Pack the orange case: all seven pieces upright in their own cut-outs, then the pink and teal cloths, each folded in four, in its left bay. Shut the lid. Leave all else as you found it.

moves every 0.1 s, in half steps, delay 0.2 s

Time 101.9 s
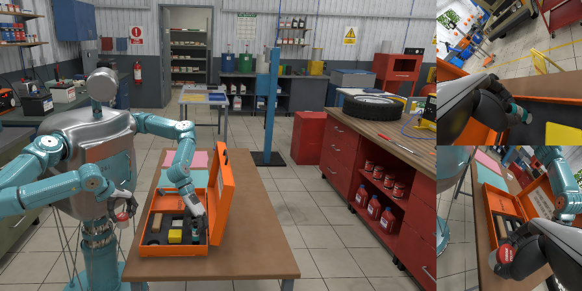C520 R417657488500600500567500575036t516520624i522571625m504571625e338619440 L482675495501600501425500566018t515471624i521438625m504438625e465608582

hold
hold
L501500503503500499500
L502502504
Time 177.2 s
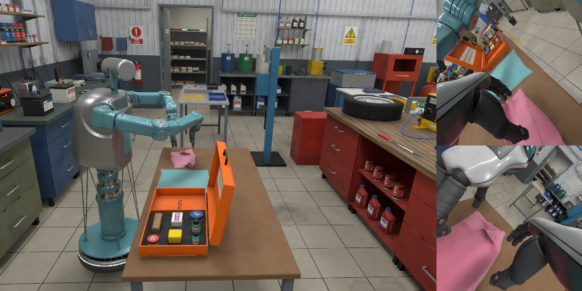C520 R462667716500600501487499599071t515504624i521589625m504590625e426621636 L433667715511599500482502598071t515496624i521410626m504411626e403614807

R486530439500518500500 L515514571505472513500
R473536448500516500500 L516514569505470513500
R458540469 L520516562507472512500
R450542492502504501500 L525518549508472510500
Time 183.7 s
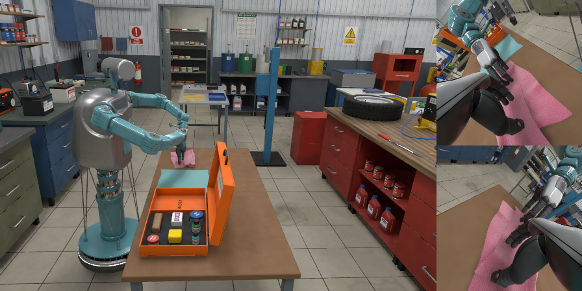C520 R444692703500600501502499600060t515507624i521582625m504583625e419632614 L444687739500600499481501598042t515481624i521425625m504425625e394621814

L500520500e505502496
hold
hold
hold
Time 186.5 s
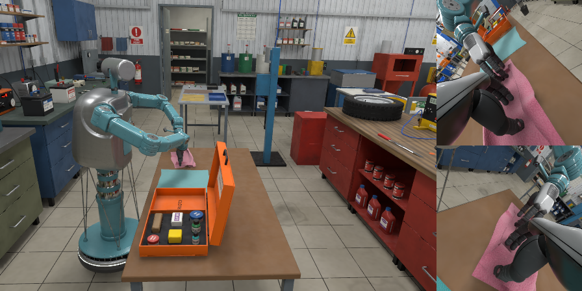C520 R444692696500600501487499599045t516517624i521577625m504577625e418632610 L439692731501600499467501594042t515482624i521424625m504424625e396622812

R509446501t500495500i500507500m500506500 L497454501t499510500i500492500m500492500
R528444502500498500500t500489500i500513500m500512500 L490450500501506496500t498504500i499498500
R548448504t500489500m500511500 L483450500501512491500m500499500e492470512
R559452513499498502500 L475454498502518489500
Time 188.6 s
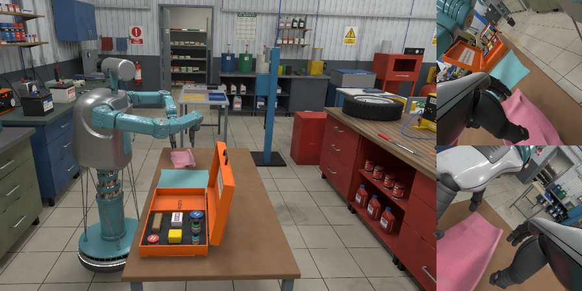C520 R461667719500600501485499599070t515504625i521589626m504589625e427620638 L432670715512599500485502599071t515496625i521410625m504411625e403613807

R484518502 L496582502
R487516501500498500500 L498560499e497528493
R490512500 L500540500e499516494
R494506501 L502520501e499506497
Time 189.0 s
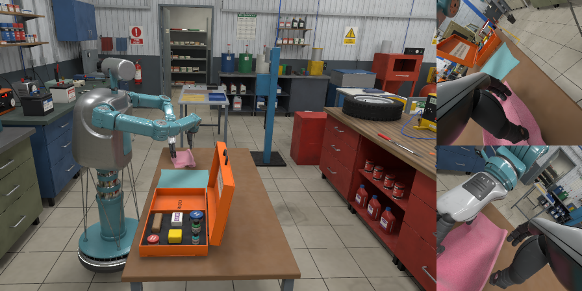C520 R458671720500600501483499599070t515504625i521589626m504589625e426622637 L431688715512599500483502599071t515496625i521410625m504411625e402623806

hold
hold
Lt501499500
Li501501500
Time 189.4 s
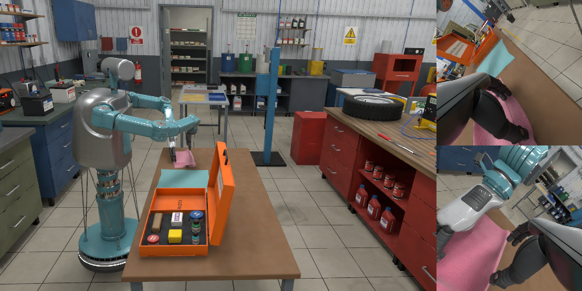C520 R457673720500600501482499598070t515504625i521589626m504589625e426623636 L431692715513599501483502599071t515497624i521410625m504411625e402625805

L499506502t500495500i500504500m500505500
L497504501
Li500505500m500505500
L497504501t501495500i500505500m500505500
Li500505500m500505500
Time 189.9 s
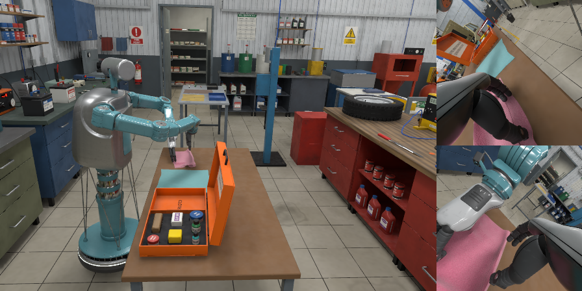C520 R457673720500600501482499598070t515504625i521589626m504589625e426623636 L431692715513599501483501599068t514496624i521411625m504415625e402625805

Lt501494500i500505500m500505500
Li500505500m500505500
Lt501494500i500505500m500505500
Lt501494500i500505500m500505500
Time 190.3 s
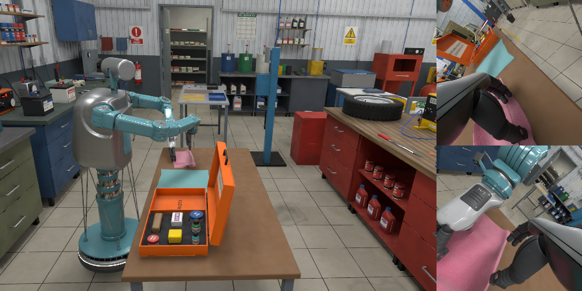C520 R457673720500600501482499598070t515504625i521589626m504589625e426623636 L431692715513599501483502599063t514495624i521414625m504420625e402625805

Lt501493500i500505500m500505500
Li500505500m500505500
Lt501493500m500505500
Li500505500m500505500
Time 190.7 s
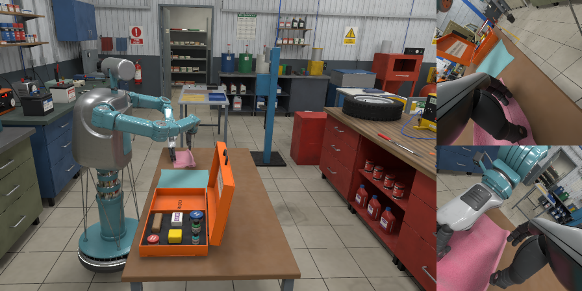C520 R457673720500600501482499598070t515504625i521589626m504589625e426623636 L431692715513599500483502599056t514493624i521417625m504426625e402625805

Lt501493500m500505500
Li500505500m500505500
Lt501493500m500505500
Li501505500m500505500
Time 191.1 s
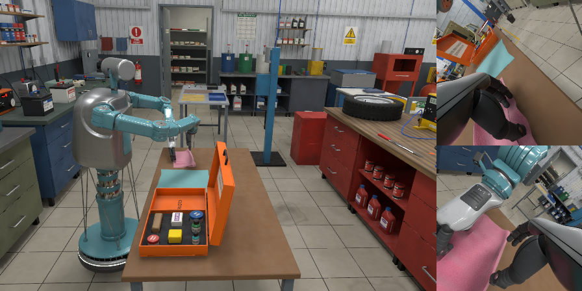C520 R457673720500600501482499598070t515504625i521589626m504589625e426623636 L431692715513599500483502599050t514490624i521418625m504432625e402625805

Lt501494500m500505500
Lt501494500i500505500m500505500
Lt501494500i500505500m500505500
Lt501494500i500505500m500505500
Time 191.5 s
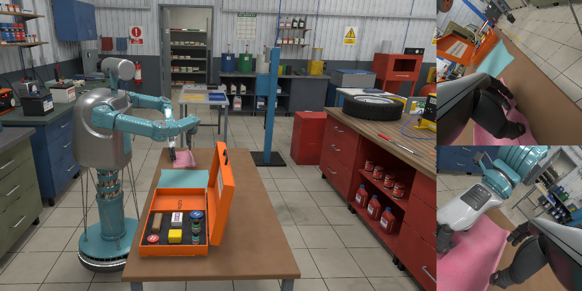C520 R457673720500600501482499598070t515504625i521589626m504589625e426623636 L431692715513599500483502599043t514488624i521420626m504438625e402625805

Lt501494500i500505500m500505500
Lt501494500i500506500m500505500
L499504502t501493500m500505500
L502504501i500506500m500506500
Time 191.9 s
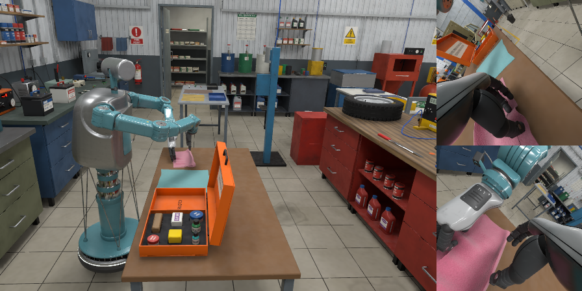C520 R457673720500600501482499598070t515504625i521589626m504589625e426623636 L431692715513599500483502599038t514486624i521422626m504444626e402625805

Lt501493500i500507500m500506500
L503504502t501493500m500506500
Lt501493500i500508499
L501504503t500493500i500509499
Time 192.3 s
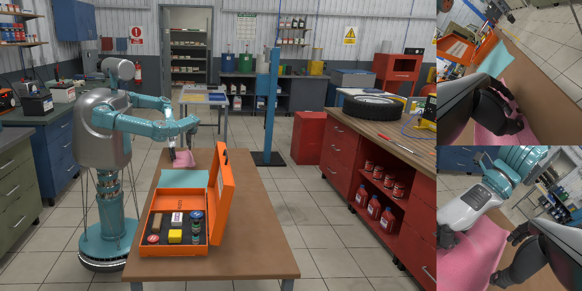C520 R457673720500600501482499598070t515504625i521589626m504589625e426623636 L431692715513599500483502599028t515481624i521424626m504451626e402625805

Lt500493500i500509499
Lt500493500i500506500
Lt500492499i500505500
Lt500490499i500505500
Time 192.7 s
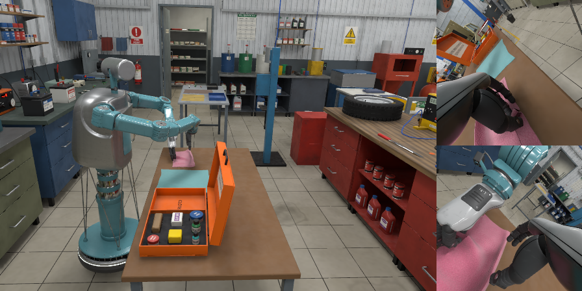C520 R457673720500600501482499598070t515504625i521589626m504589625e426623636 L431692715513599501483502598018t515477625i521434625m504454626e402625805

Lt500490499i500506499
Lt500494500i500507500m500501499
Lt500497499
L499504502i500506500
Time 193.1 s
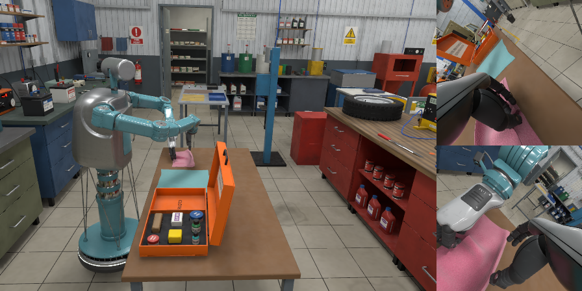C520 R457673720500600501482499598070t515504625i521589626m504589625e426623636 L431692715513599500483502599013t515473625i521438626m504452627e402625805

L497504501i500508499
Li500508499
Lt500495499i500505498m500502499
Lt501489498i499508497m500504498
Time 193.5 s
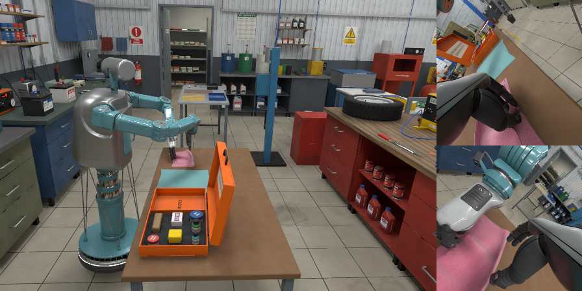C520 R457673720500600501482499598070t515504625i521589626m504589625e426623636 L431692715513599500483502599008t515471624i521442626m504453626e402625805

Lt502482495i499511495m501506497
Lt502482494i499511495
L499502502m501505497
Lt501484495
